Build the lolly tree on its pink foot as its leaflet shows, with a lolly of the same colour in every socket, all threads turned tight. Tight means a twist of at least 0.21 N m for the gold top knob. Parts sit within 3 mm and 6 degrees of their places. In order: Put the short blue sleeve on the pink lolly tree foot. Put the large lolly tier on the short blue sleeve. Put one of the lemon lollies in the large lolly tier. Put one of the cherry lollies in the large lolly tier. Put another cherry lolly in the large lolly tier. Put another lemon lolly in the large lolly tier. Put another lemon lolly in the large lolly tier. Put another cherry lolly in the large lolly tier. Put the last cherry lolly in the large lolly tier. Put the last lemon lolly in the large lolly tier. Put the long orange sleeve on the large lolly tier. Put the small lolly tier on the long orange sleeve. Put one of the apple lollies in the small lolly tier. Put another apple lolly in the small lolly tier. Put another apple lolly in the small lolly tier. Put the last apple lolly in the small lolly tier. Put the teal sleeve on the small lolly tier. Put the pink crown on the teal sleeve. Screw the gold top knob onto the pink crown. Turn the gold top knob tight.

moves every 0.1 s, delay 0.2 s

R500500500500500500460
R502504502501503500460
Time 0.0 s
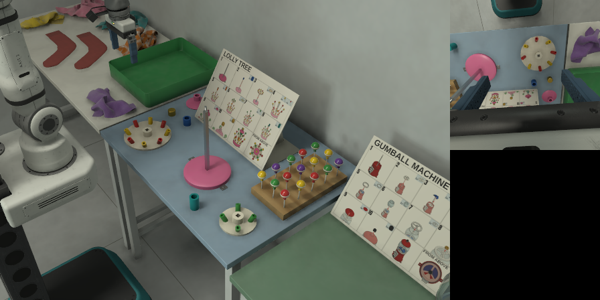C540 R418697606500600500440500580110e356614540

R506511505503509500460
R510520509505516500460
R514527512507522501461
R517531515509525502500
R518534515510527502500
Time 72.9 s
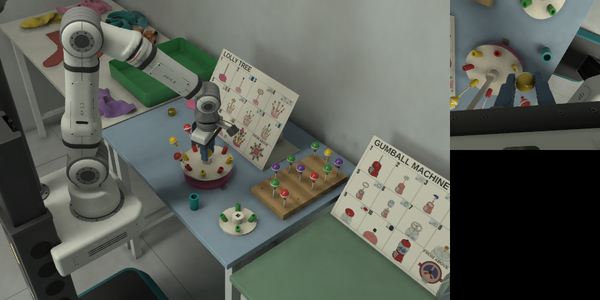C540 R482750541498599513452511413028e412635519

R500511505
R500503502500500500500
R500499500
hold
hold
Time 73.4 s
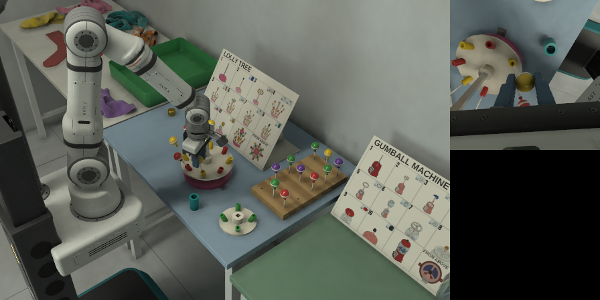C540 R478759545498599517451514414028e414635520

hold
R500502502499501499500
R501505504498501498500
R501507504
R501508504
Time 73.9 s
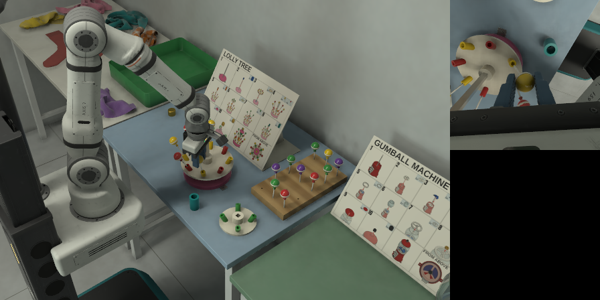C540 R478759545499599516450513414028e414635520

R501510504
R500511505
R501510505
R501508504
R501506503
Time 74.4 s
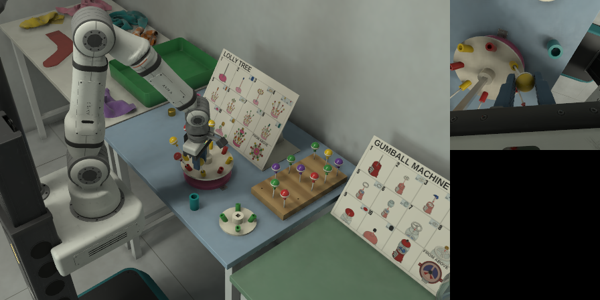C540 R478764547500599515450513414028e419636522

R500504502
hold
hold
hold
hold
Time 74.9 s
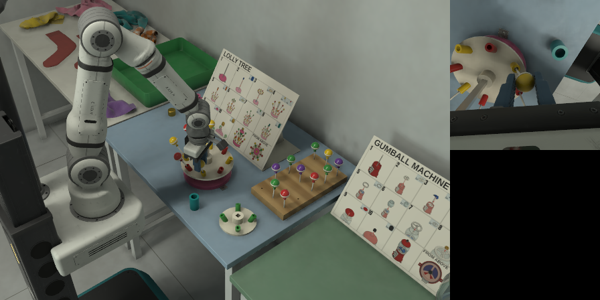C540 R479767549500599515450513414028e422637523

R500500500500500500515
hold
hold
hold
hold
hold
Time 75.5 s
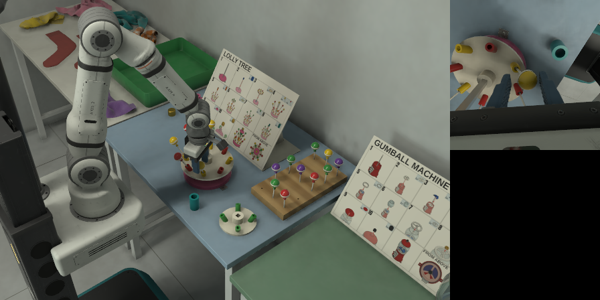C540 R479767549500599515450513414043e422637523

R499488498
R502476496
R517475496499498500500
R537483497498496500500
R552495498497495500500
R558504498497494500500
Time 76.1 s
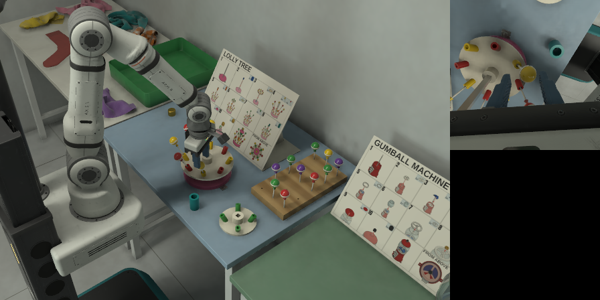C540 R481759547500599514451513414043e418636522

R561507499497493500500
R563508500496493500500
R562508500496493500500
R562508500497493500500
R562508499497493499500
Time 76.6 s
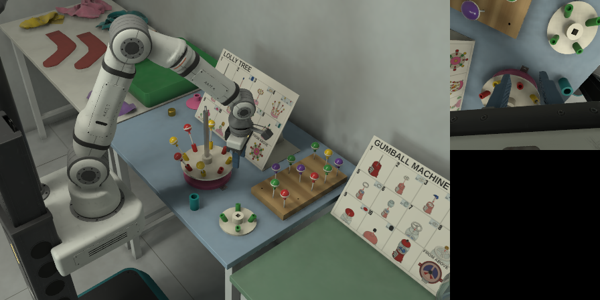C540 R516761546498600507463506407043e448647527

R562509499497493499500
R562508500497493500500
R562508500497493500500
R558508500497494500500
R551507499497495500500
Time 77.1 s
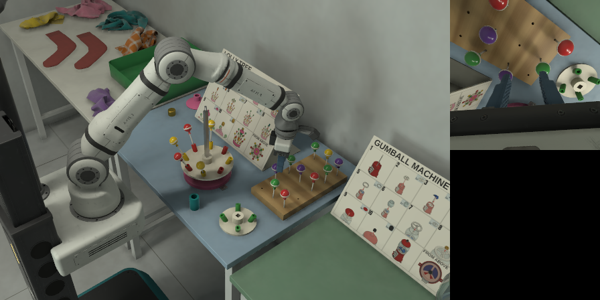C540 R546765545496600502474501403043e468662530

R539505500498496500500
R526503500499497499500
R513501500
hold
hold
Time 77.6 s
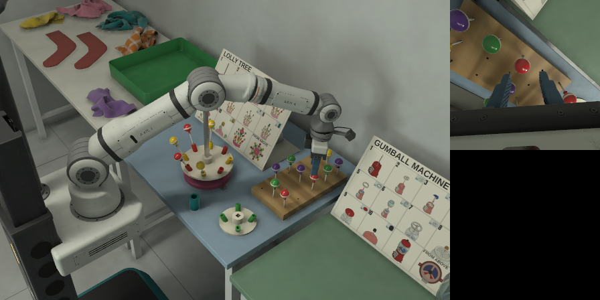C540 R570768545495600497483496402043e485684532

hold
R500510500
R499521501
R499525501
R499522500500500500479
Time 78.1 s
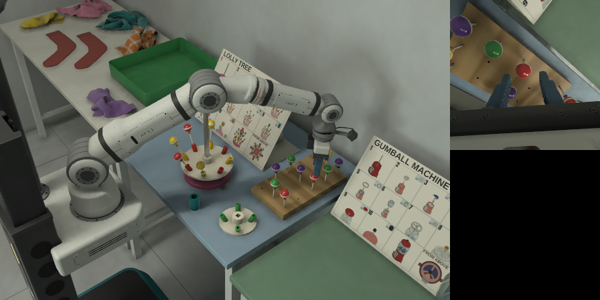C540 R571769545496600497483496401043e486685532

R499514500
R500506500
R500501500
hold
hold
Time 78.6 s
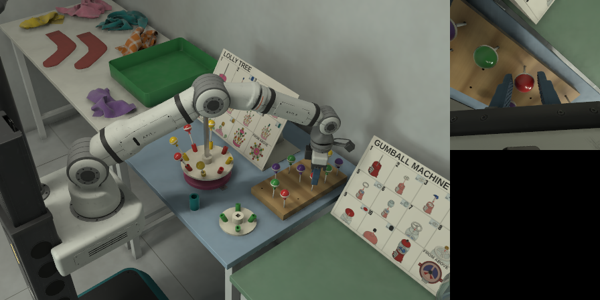C540 R571779545496600497483496401033e487688532

hold
R500500500500500500493
R500500500500500500504
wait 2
R500489500
R500476500
R499461502
R496454504499500501500
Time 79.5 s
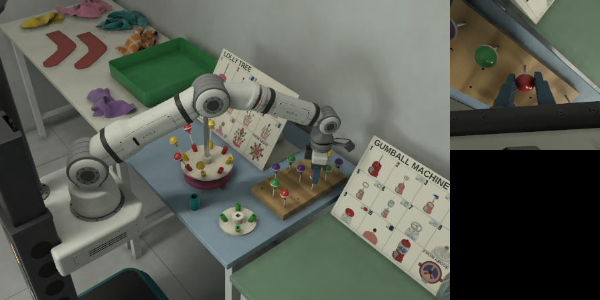C540 R571778545496600497483496401028e487688532

R489451510498500503500
R479454517497499504500
R468463525496499505500
R460473531496500506500
R455483534495500507500
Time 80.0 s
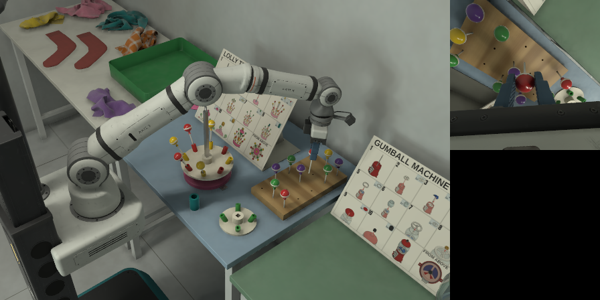C540 R567754550493600495484494402028e481678534

R453491536495500508500
R453496537495500507500
R453498537495500507500
R452500537495500507500
R452503537496500507500
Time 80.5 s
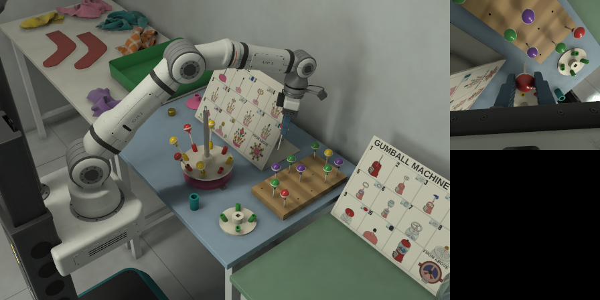C540 R543745568482597486486483403028e469667544

R453506537496500507500
R455510535495500507500
R461519527496500506500
R468525516498500504500
R480524505499501502500
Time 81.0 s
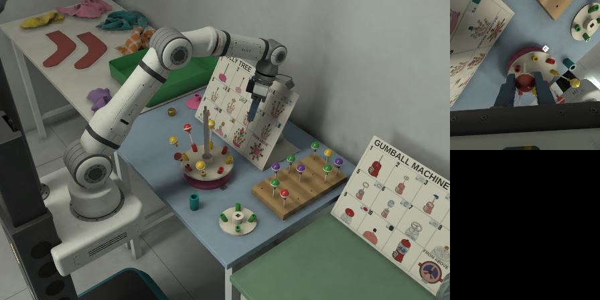C540 R518748589470593477489473405028e460664555

R490519499
R497511498
R499503498
hold
hold
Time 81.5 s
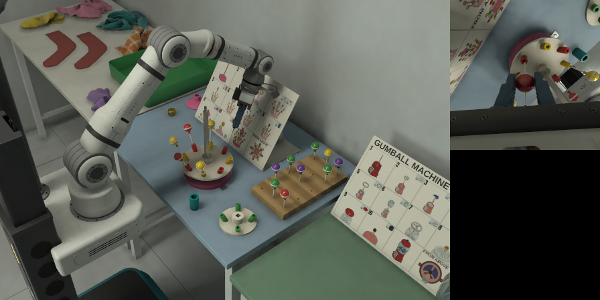C540 R508759593466591475489470405028e459665559

R498502501499499499500
R496504502
R496505501499499499500
R497507499
R496509497
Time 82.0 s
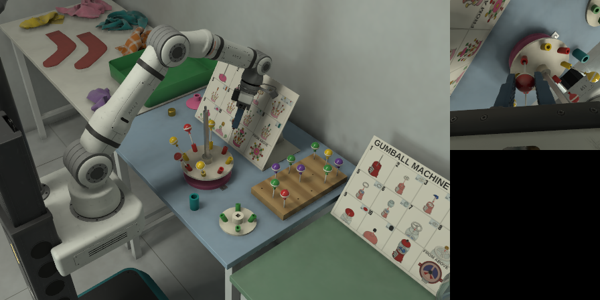C540 R507760593467591474490469405028e458665559

R495511497
R496510497
R497508498
R498506498
R498504498
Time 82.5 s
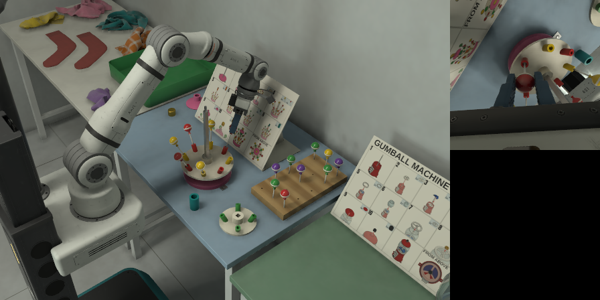C540 R505765592468591473490469406028e458665560

hold
hold
hold
R500500500500500500515
hold
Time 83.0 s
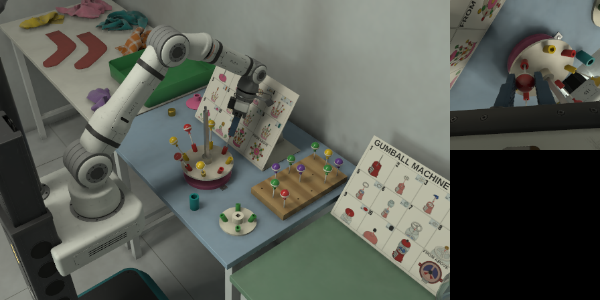C540 R504767591468591473490469406028e458665560

R500499500
hold
hold
hold
R504489504
R509478504
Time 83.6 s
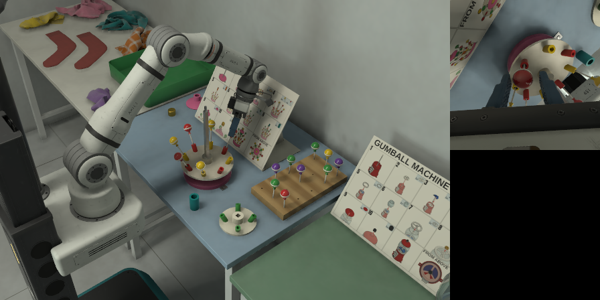C540 R504766591468591473490469406043e458665560

R516475491502501498500
R523479474504502495500
R528488459505503492500
R529497450505503491500
R529504446505504491500
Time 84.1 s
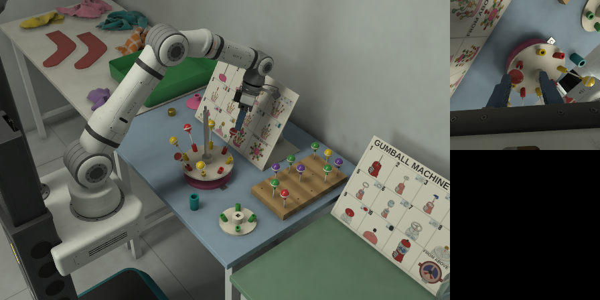C540 R511757587471593476488472405043e458662555

R528508446506504491500
R528511447506503491500
R528512447506503491500
R529514447506504491500
R528514448506504491500
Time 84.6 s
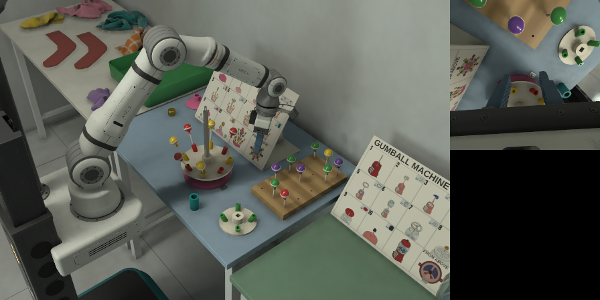C540 R526759558486598488477485404043e458656538

R526513451506503492500
R524511456506503493500
R518508467504503494500
R512505478502502496500
R506502489
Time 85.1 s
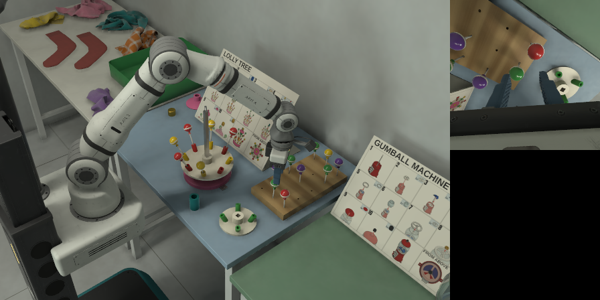C540 R541767531500600501470501405043e463657523

hold
hold
hold
hold
R501511501
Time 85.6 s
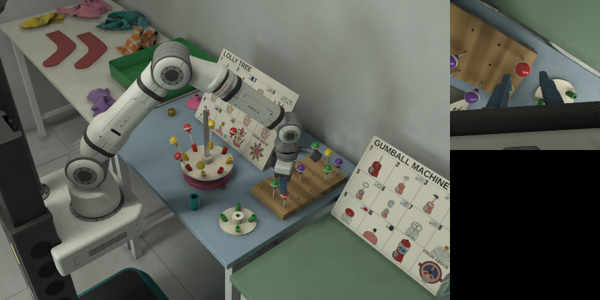C540 R544768525503600503468504405043e464658520

R502521502
R503525502
R502522501500500500479
R501514501
R500506500
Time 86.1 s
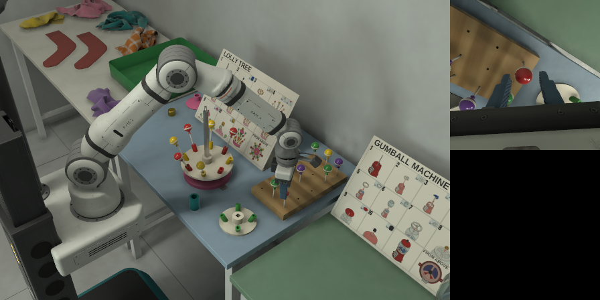C540 R545775525503600502468503405043e468661520

R500501500
hold
hold
R500500500500500500493
R500500500500500499504
hold
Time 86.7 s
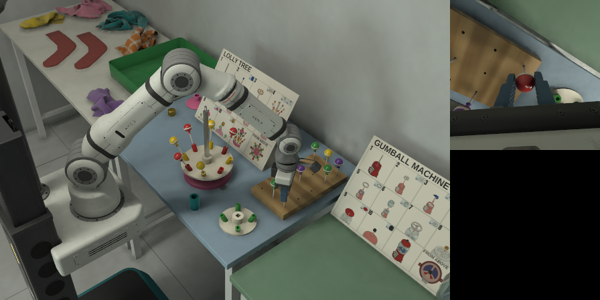C540 R545779525503600503468503405028e470663520

R500500500500500500500
hold
hold
R500488500
R499474500
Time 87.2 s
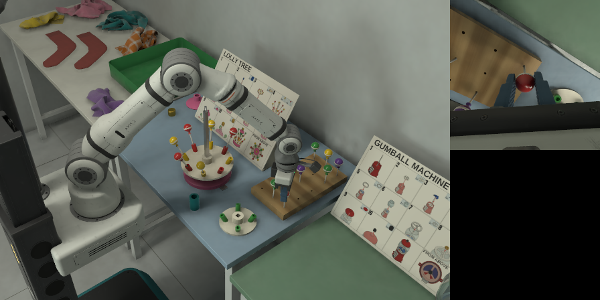C540 R545779525504600503468504405028e470663520

R494460499501500501500
R486454499503501502500
R470458499505503505500
R454468500508504508500
R444478507510505511500
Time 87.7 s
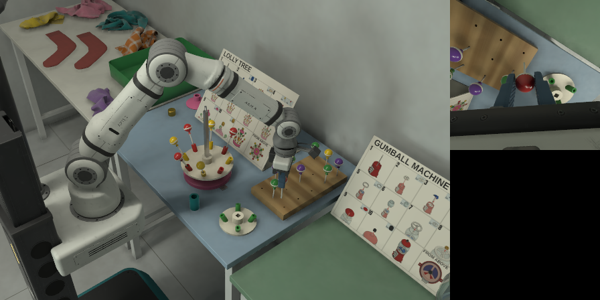C540 R541761525502600506467506406028e462656520

R440486517511505512500
R445491531511505513500
R453494541511505513500
R463503543509504511500
R471511539507504509500
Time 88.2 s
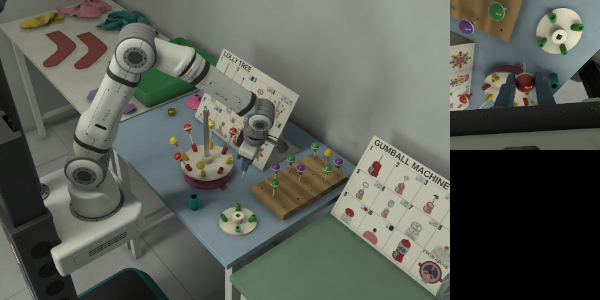C540 R512752535484596525456516411028e444644518

R482516527
R490517514502501502500
R496511505
R499504502
hold
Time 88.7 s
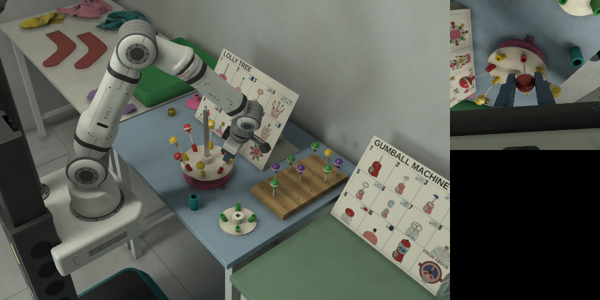C540 R501758550476591534451518415028e444644522

hold
R500502502499499500500
R499504504497499500500
R498507505
R497509504
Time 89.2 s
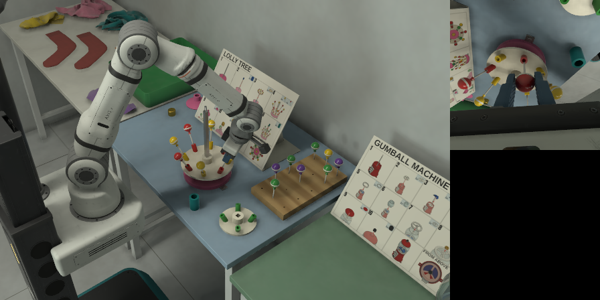C540 R501759551476591533451518414028e445645522

R497510503
R497511504
R497510504
R497508503
R498506502
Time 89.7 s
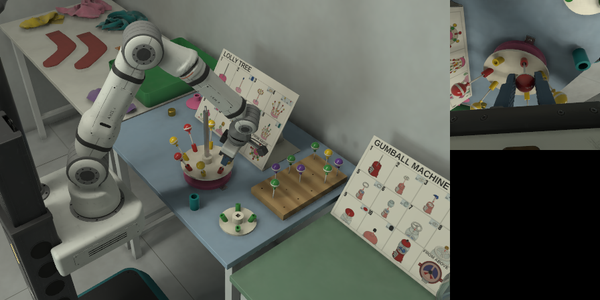C540 R499765553475592531451516414028e447646524

R499504501
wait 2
R500500500
hold
R500500500500500500515
hold
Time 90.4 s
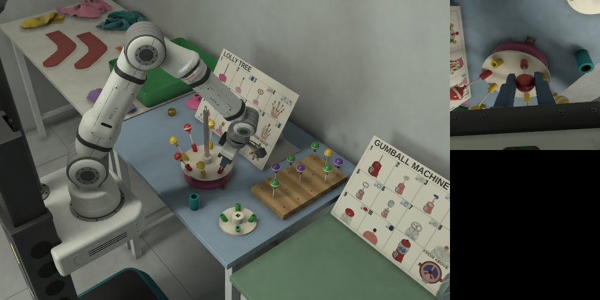C540 R499767554476592531451516414028e448647525

hold
hold
hold
hold
hold
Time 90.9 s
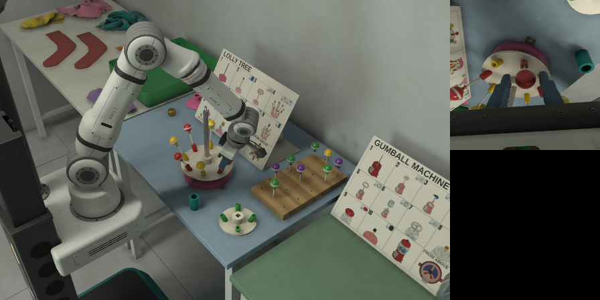C540 R499767554476592531451516414043e448647525

hold
R502489497
R507479494
R520475495500501498500
R534478500500502496500
R547488507499502495500
R555497512499503493500
